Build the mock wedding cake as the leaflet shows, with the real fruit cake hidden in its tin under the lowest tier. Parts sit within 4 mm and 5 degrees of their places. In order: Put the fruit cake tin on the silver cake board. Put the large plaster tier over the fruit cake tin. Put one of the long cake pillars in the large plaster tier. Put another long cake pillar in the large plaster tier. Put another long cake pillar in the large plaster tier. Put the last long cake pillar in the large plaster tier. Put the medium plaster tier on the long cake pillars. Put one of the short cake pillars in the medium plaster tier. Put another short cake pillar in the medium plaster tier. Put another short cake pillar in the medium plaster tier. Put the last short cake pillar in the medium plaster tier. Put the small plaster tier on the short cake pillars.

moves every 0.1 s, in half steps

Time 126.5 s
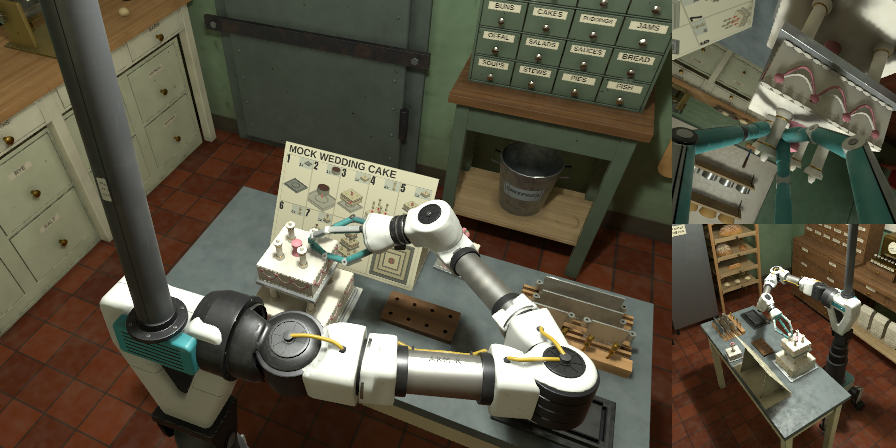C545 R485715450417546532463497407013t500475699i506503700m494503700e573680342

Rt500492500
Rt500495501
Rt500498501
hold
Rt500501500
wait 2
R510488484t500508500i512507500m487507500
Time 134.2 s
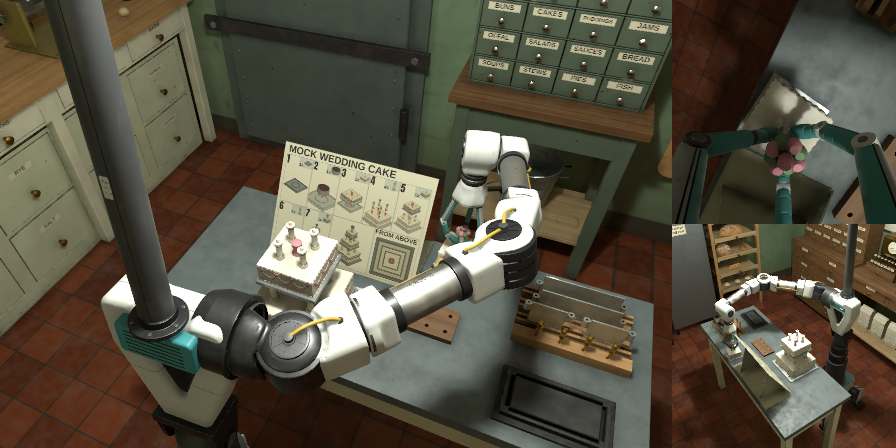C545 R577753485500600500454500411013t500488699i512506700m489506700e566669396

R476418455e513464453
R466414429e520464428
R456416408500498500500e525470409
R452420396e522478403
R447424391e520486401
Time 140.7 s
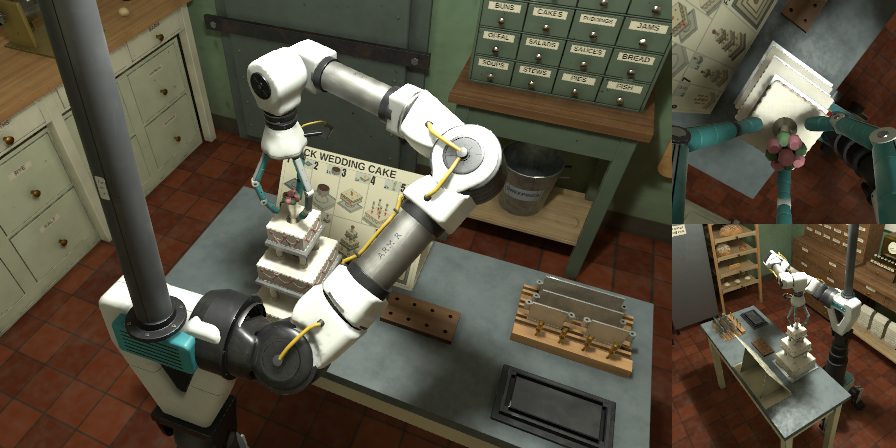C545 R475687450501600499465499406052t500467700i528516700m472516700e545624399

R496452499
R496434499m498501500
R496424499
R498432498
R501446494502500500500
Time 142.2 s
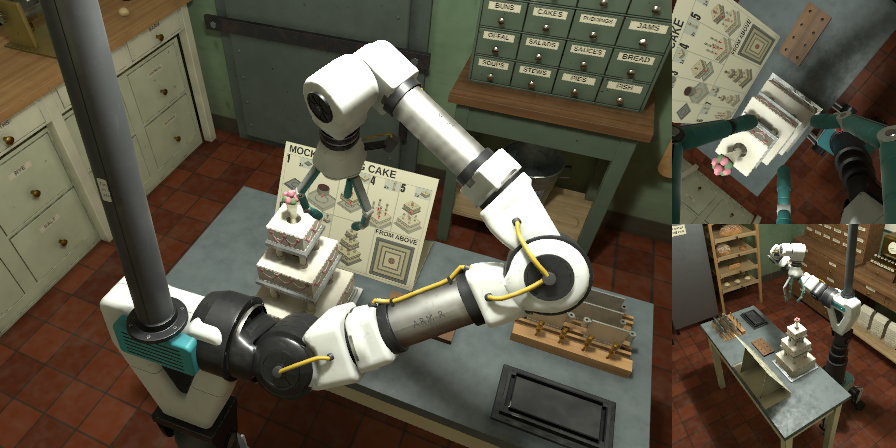C545 R500667423499597524465523409065t500461700i533519699m466519699e563635358

hold
hold
R498498498
hold
hold
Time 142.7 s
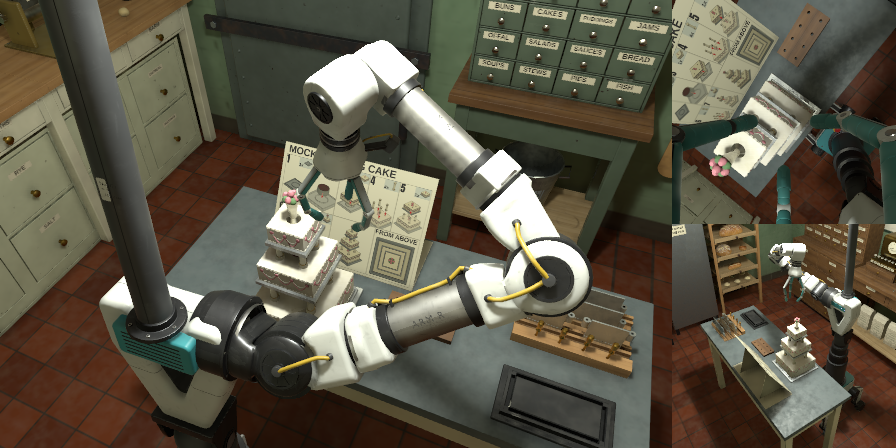C545 R500667422500597524465522409065t500461700i533519699m466519699e563635358

hold
hold
hold
hold
hold
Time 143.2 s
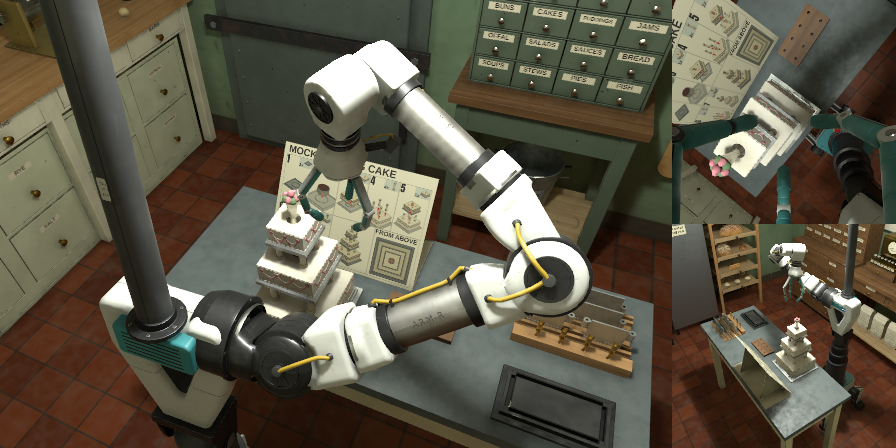C545 R500667422500597524465522409065t500461700i533519699m466519699e563635357

hold
hold
hold
hold
hold
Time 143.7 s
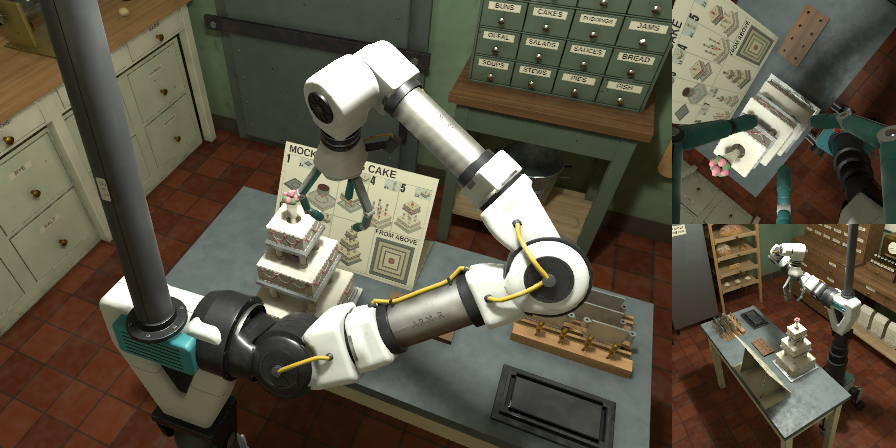C545 R500667422500597524465522409065t500461700i533519699m466519699e563635357

done
